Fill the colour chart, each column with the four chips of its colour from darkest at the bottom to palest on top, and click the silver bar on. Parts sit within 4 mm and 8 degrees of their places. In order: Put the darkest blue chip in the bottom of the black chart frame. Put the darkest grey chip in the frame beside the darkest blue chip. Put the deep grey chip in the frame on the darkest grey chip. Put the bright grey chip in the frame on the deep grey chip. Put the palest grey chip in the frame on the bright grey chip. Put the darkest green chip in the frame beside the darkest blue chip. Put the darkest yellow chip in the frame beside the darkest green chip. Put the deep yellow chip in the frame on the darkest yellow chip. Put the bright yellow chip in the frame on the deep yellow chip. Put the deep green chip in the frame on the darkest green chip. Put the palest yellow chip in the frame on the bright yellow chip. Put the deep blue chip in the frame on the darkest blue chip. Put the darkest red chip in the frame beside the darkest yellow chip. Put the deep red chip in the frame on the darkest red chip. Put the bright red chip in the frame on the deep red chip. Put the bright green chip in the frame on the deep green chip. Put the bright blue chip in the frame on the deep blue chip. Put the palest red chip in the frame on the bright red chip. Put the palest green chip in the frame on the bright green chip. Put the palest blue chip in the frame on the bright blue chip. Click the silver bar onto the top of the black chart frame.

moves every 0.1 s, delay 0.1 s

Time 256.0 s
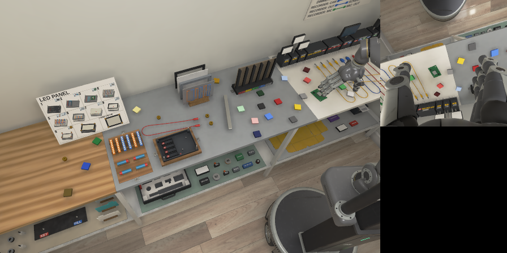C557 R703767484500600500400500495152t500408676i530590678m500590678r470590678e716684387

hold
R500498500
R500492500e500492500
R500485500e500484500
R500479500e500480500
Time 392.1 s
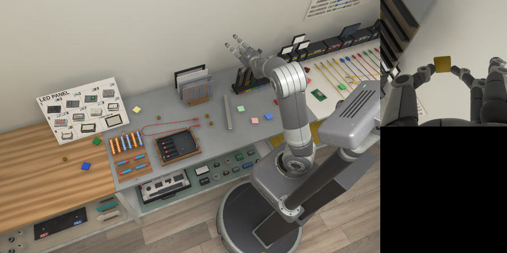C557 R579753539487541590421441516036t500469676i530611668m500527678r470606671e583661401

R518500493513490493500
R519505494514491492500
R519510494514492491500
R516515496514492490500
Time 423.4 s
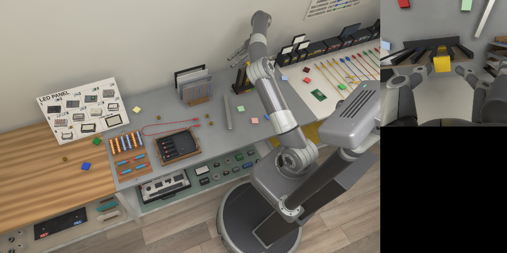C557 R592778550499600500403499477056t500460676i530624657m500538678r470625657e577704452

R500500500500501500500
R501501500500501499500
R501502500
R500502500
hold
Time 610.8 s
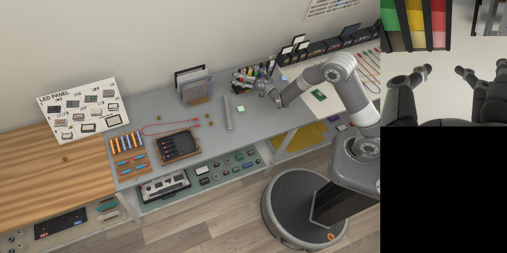C557 R587775526445506584416496446056t500459676i530621660m500538678r470622659e646682436

R508489483496484490500i500503497
R507488483496484490500r500501499
R507487482496484489500
R506487481497484488500i500501500
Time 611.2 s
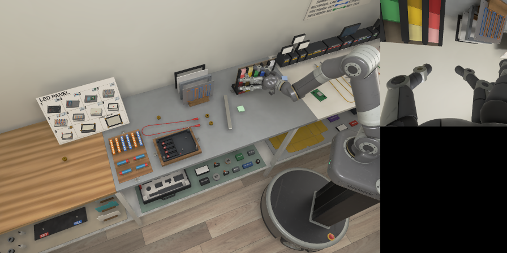C557 R590770518429520568431504427056t500459676i530624657m500538678r470624657e659670432

R506486481497484488500
R505486481497485488500
R504485481498485488500
R502485481498486488500
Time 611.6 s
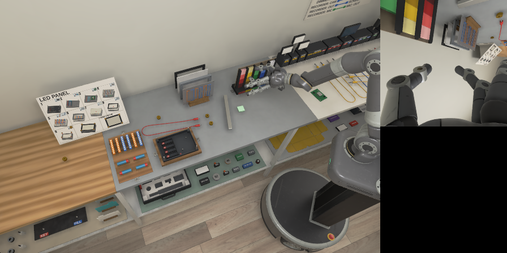C557 R592764508421535550451512414056t500459676i530625657m500538678r470624657e673661424

R501486481498487487500
R497489480498488487500
R493491481498489487500
R488500485499489487500
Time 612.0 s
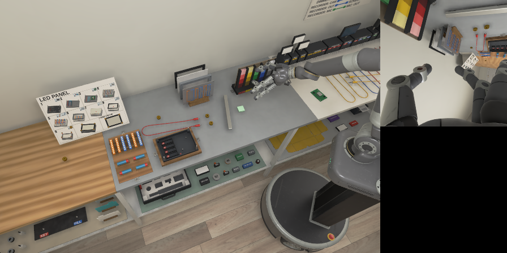C557 R592759499421551534471517406056t500459676i530625657m500538678r470624657e683656416

R484513491499489486500
R483524497499489484500
R484530500499490483500
R488532501499492483500
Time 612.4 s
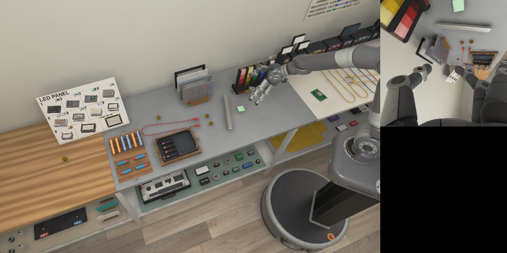C557 R585767496430568520492521403056t500459676i530625657m500538678r470624657e680657418

R490534501499494482500
R491536502498496482500
R491537502498498481500
R492538501497499481500
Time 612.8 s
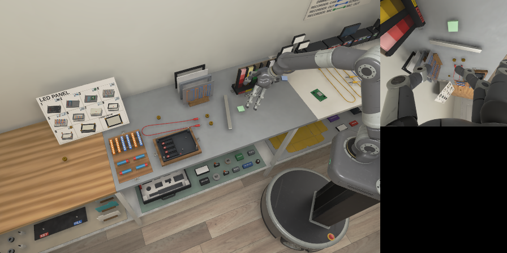C557 R581782496449585513505518402056t500459676i530625657m500538678r470624657e665663423

R493538501497501481500
R495538501496503482500
R496538501495503482500
R496536501495504483500
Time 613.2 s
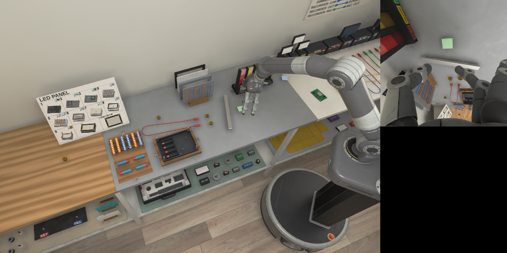C557 R579800497475596508508510401056t500459676i530625657m500538678r470624657e645676423

R496532501495504486500
R498527500495504489500
R499521500496503492500e486524511
R499515500497502495500
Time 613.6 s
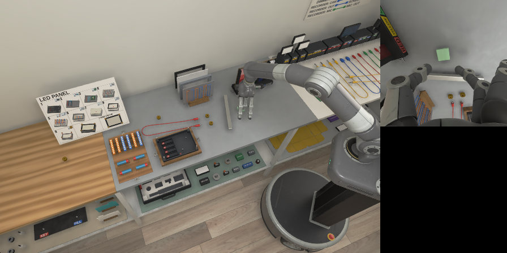C557 R578813497496600501504501400056t500459676i530625657m500538678r470624657e631691426

R500509500498501497500
R501505500
hold
R500500500
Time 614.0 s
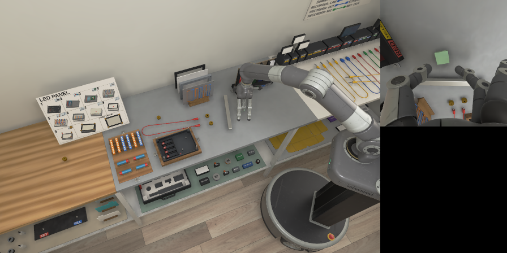C557 R578817497500600499503499400056t500459676i530625657m500538678r470624657e628697429

hold
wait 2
R501506501500498500500
R502513502500496500500
R501518501500496499500
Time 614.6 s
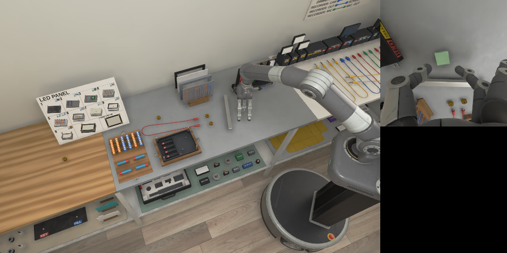C557 R579819497500600499505499400056t500459676i530625657m500538678r470624657e628697429

R500520500500496499500t500505500m500495500
R500517499500497500500t500506500
R500513500m500494500
R500508500t500506500m500494500
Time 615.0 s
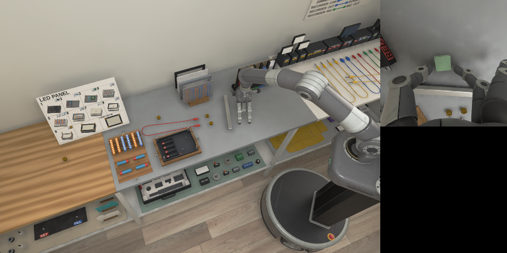C557 R579826497501600499510499400048t500463676i530625657m500534678r470624657e626702431

R500506500t500506500m500494500
Rt500506500m500494500
Rt500506500m500494500
Rt500506500m500498500
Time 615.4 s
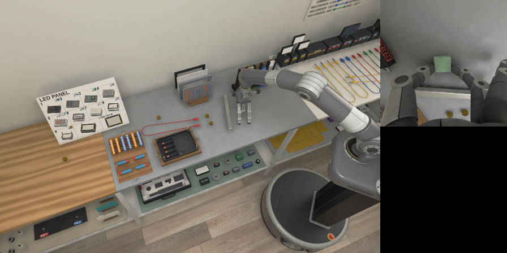C557 R579828498500600500509500400038t500467676i530625657m500528678r470624657e625703431

Rt500503499m500496499r500499501
Rt500506498i500496504m500492497r500493506
Ri500492507
Rt500507498i500491507m500491497r500492506
Ri500492507m500492498r500492506
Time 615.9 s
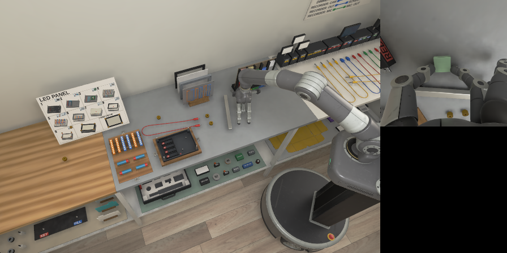C557 R579828498500600500509500400036t500468676i530620661m500526678r470619662e625703431

R500502498i500494505m500493498r500492506
R501497498500500501500t500506499i500493505r500492505
R501490498500500502500i500497502m500494499r500493505
R501479499502500504500t500505499i500501499
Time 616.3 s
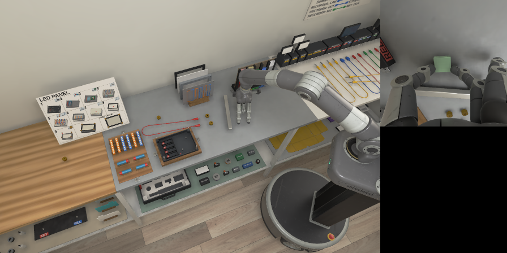C557 R579827497499600500510500400035t500468676i530610669m500527678r470609669e626702431

R502472500504501507500r500498501
R504465499506502510500i500507495r500500499
R506461499507502513500t500504499i500507495m500494498r500502499e530457487
R507458499507502515500r500503498e537456489
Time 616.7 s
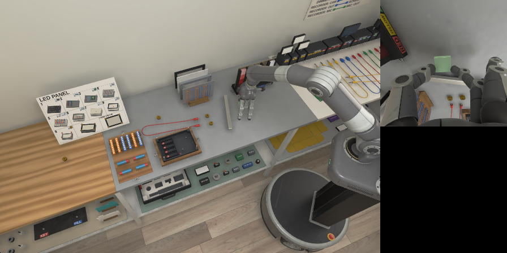C557 R580814497486599507507508401036t500468676i530610669m500527678r470606670e632690426

R509457500507503515500e541458490
R510457500507504515500r500501499
R511458500506504516500i500502498
R513459500506504516500
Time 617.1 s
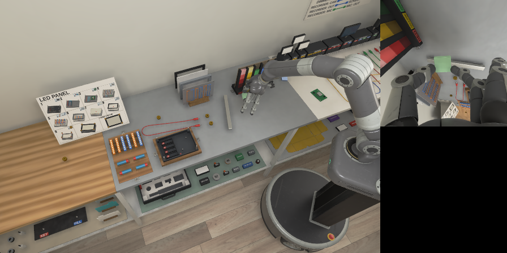C557 R583795497464591519499520402036t500468676i530614666m500527678r470609669e650672421

R515461501506505515500
R514466500505505514500
R513471500504505513500
R513474502503505511500
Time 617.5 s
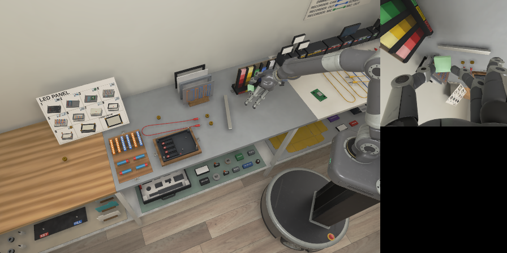C557 R589778498447579530486527405036t500468676i530611668m500527678r470609669e671660419

R513477502503504510500
R512480501503504509500e524493493
R512481502503505509500
R514480504503505510500
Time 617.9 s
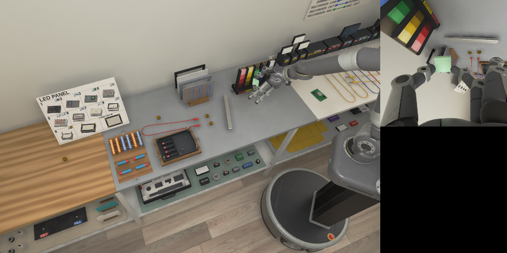C557 R594768499438569538474528407036t500468676i530611668m500527678r470609669e684655416

R516480505503506510500
R519480507504507511500
R523481510505509513500
R525484515505510514500
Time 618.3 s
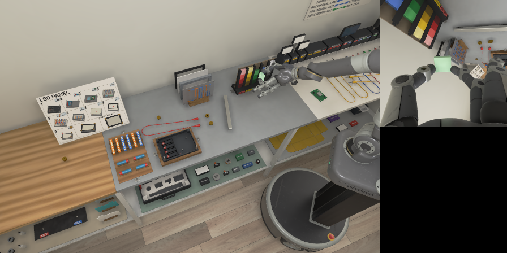C557 R602759501432556548461527412036t500468676i530611668m500527678r470609669e690653410

R523491521505511513500
R520500526505511513500
R514508529505511513500
R508513530505512513500e467513531
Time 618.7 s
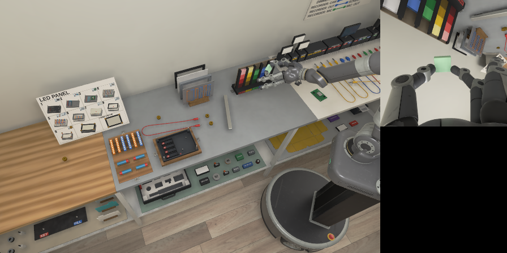C557 R611756511432538562442523422036t500468676i530611668m500527678r470609669e691653411

R503516530506513513500
R498517528506513512500
R497518527506513512500
R495519526506513512500
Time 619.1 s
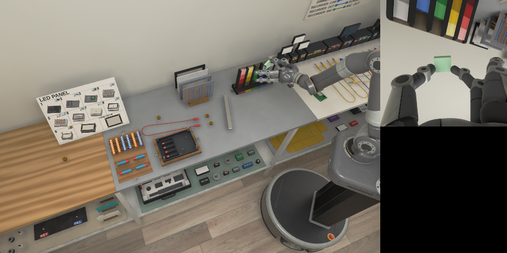C557 R613762525440521577424516436036t500468676i530611668m500527678r470609669e676660425

R491519526507512512500
R490519524507512511500
R491518521506511510500
R491515518505510509500
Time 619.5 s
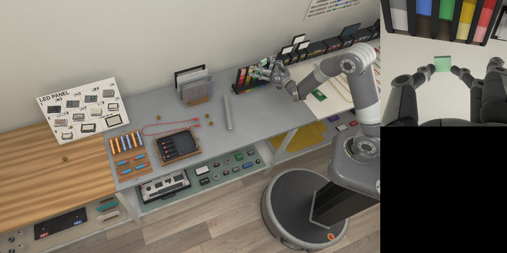C557 R610769536453504588412508453036t500468676i530611668m500527678r470609669e660673439

R492512514504508507500
R493510511503505505500
R495506507501503503500
R497503504
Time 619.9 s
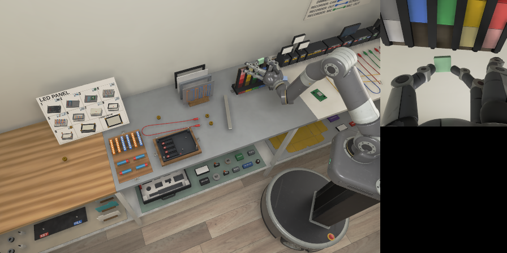C557 R608774542463496593407502463036t500468676i530611668m500527678r470609669e651684446

R498501502501500501500
hold
hold
hold
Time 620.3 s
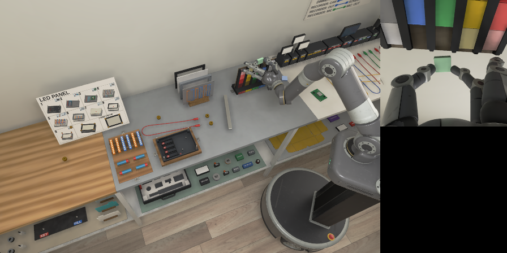C557 R607775543463495593407501463036t500468676i530611668m500527678r470609669e649686447

hold
hold
hold
R500503501501500499500
R499506503502500498500
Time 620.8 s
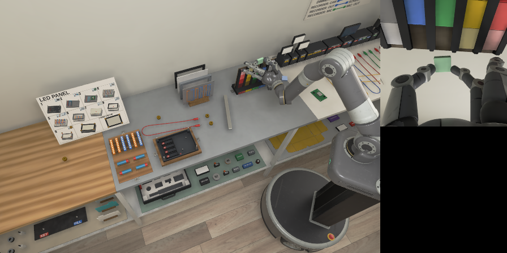C557 R607775543463494593407501463036t500468676i530611668m500527678r470609669e649686447

R499507503
R500506501
R500504499500500501500
R499501499499500502500
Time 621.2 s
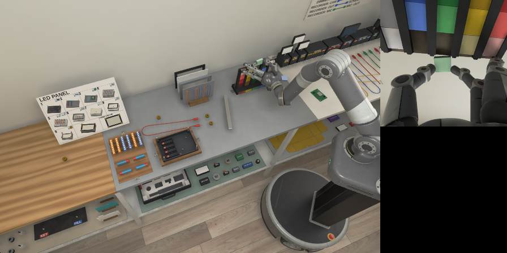C557 R607777544463493593407503463036t500468676i530611668m500527678r470609669e648689448

R500501500497499507500e506500505
R502501502496499512500
R502501503497500508500
R500501503
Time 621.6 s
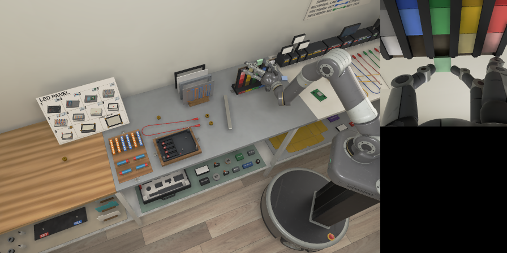C557 R607778545463493593408490463036t500468676i530611668m500527678r470609669e649690450

R499502501499500500500
R500503501498500500500
hold
hold
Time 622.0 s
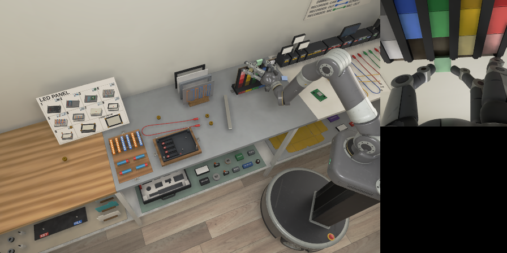C557 R607779545464495593408489463036t500468676i530611668m500527678r470609669e649690451

hold
R500500500
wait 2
R500502500
R500503500t500503499i500505497m500496499r500501499
R500502500t500501500i500502499m500499500r500501500
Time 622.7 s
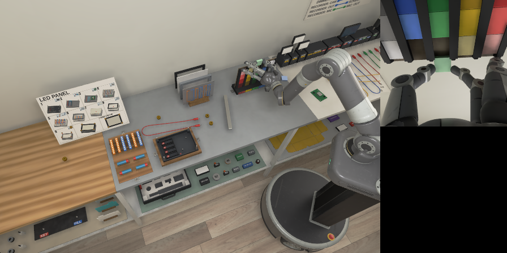C557 R607779545464495593408489463036t500468676i530611668m500527678r470609669e649690451

R500502500t500499500i500499500m500501500r500499500
Rt500498500i500498501m500502500r500499501
R501500499500499499500t500496500m500503500
R504496492499498498500t500495500i500506496m500504500
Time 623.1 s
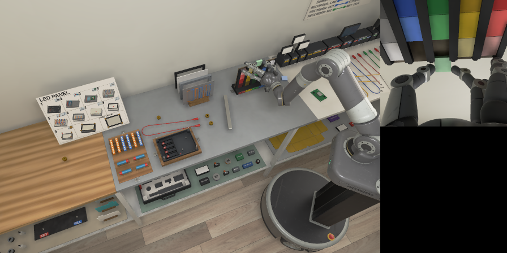C557 R607780545463495593408489463039t500467676i530612667m500529678r470609669e649691451

R507491484498497497500t500493500i500506496m500509500r500507495
R510487479496494494500i500508494r500511492
R512485477495490492500i500506495r500512491
R515483477494488491500i500506495r500509493
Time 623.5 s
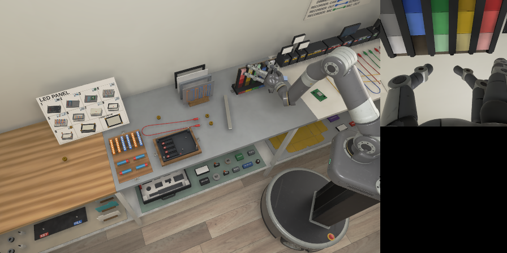C557 R610777539458500591410493458052t500461676i530618663m500536678r470615665e653683447

R517482478493488489500i500504496r500505495
R518481479493488488500i500503497r500503497
R520480481493488489500
R522480486493488489500i500505496
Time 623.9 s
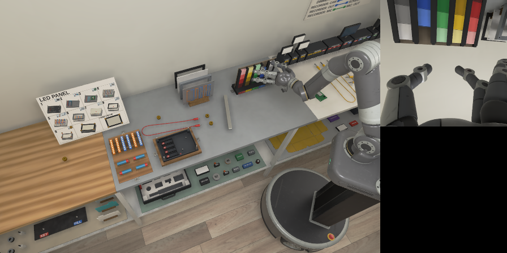C557 R616770529444516581418502443056t500460676i530621660m500538678r470623658e667668436

R523481490493488489500
R524483496494489489500i500503497
R524486502495491490500
R523488507495491490500
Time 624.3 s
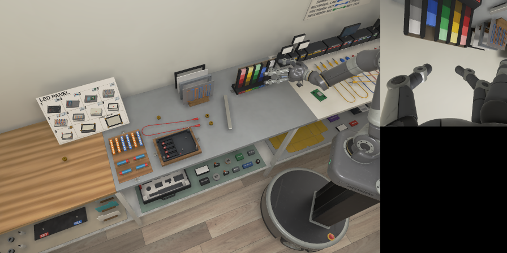C557 R626762524435533568430509429056t500459676i530625657m500538678r470624657e684657423

R523491512495491490500
R524493517495492490500
R523497521495492489500
R524502526494491487500
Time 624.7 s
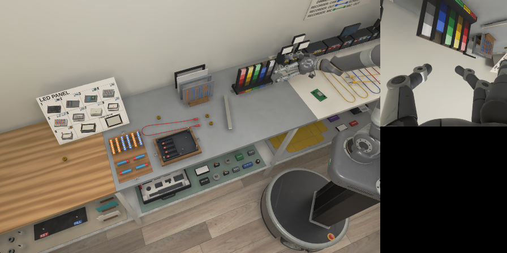C557 R636758528432547557442513420056t500459676i530625657m500538678r470624657e691655420

R524507529494490485500
R523512530494491485500
R520517529494492485500
R517522528494492485500
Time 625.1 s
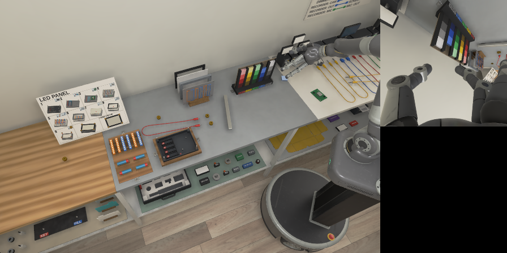C557 R647761540437565543457517411056t500459676i530625657m500538678r470624657e689659430

R516526527494493484500
R515529526494494484500
R512532524494495484500
R509535521493496484500
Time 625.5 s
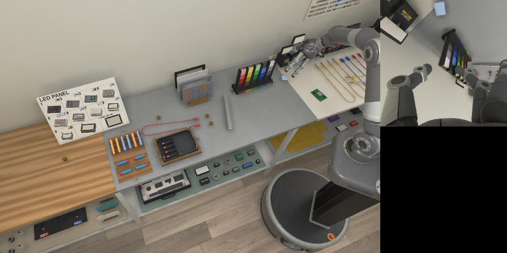C557 R654773552450582529471517406056t500459676i530625657m500538678r470624657e682668446

R507538518493497484500
R506540515493497484500
R505541513493498484500
R503543511492498484500
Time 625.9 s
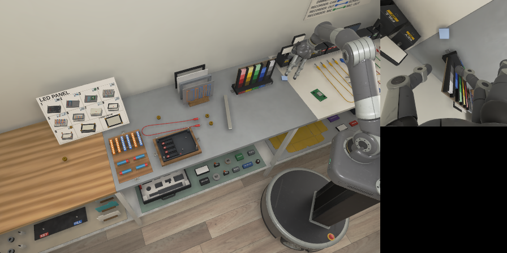C557 R659790560470594517481511402056t500459676i530625657m500538678r470624657e672683459

R501542508492499485500
R500538505493499487500
R500530503495499490500
R499524501496500493500
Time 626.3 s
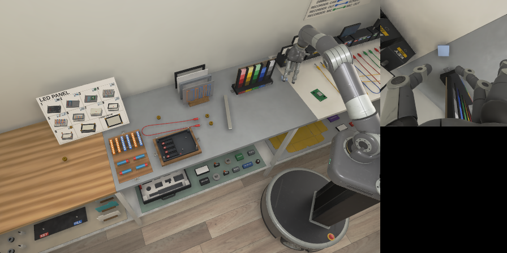C557 R660808564492600504485503401056t500459676i530625657m500538678r470624657e663701470

R499517500497500495500
R500510500
R500505500500500499500
hold
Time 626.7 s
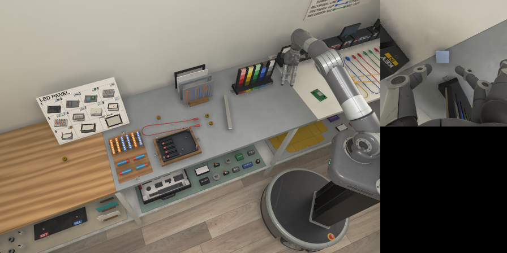C557 R660816564499600499486499401056t500459676i530625657m500538678r470624657e660710473

hold
hold
hold
hold
R501506501500503500500
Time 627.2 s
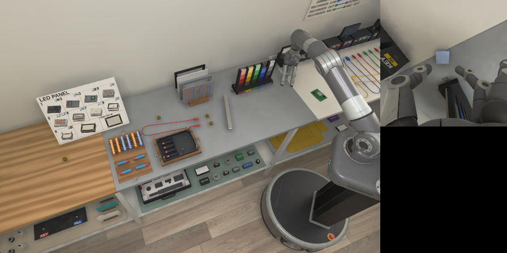C557 R660817564500600499486499401056t500459676i530625657m500538678r470624657e660710473

R502513502500506500500
R502518501499507500500
R501520500500507500500t500505500m500495500
R500518500500504500500m500494500
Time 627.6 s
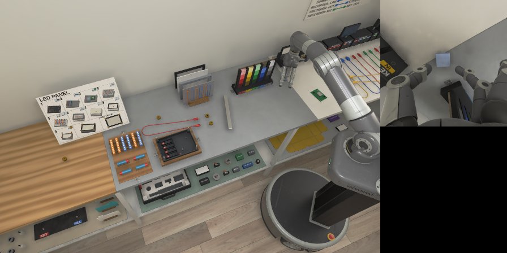C557 R661821565500600498478499402056t500459676i530625657m500538678r470624657e660714475

R500513500t500506500
R500508500t500506500m500494500
R500505500t500506500m500494500
Rt500506500m500494500
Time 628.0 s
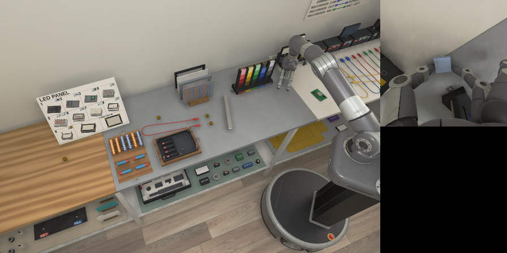C557 R661828565500600498475498403044t500465676i530625657m500532678r470624657e659717476

R499503499t500506500m500494500
Rt500502500m500499500
Rt500504499i500498502m500495498r500499501
Rt500506498i500493506m500492497r500494505
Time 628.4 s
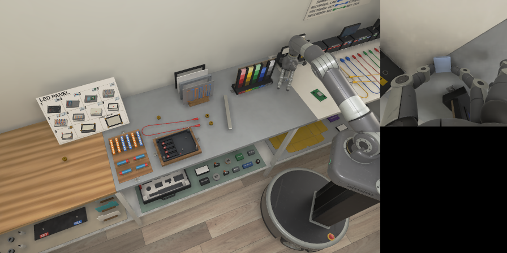C557 R661828565500600499475499403038t500467677i530625657m500528679r470624657e659717476

Rr500493506
Ri500492506r500492506
Ri500492506r500492506
R499502498i500492506r500492506
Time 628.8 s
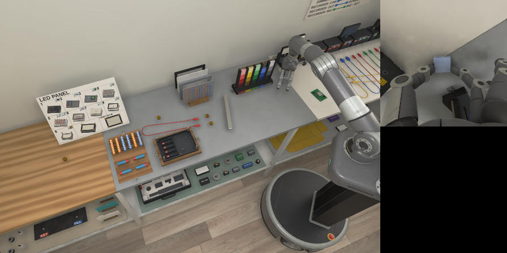C557 R661828565500600499475500403036t500468676i530617663m500527678r470616663e659717476

R500497498500500501500i500492505m500494499r500492505
R500490498501501502500t500505499i500493505m500495499r500492505
R500479499503503504500i500495503
R500471498505504506500r500498501
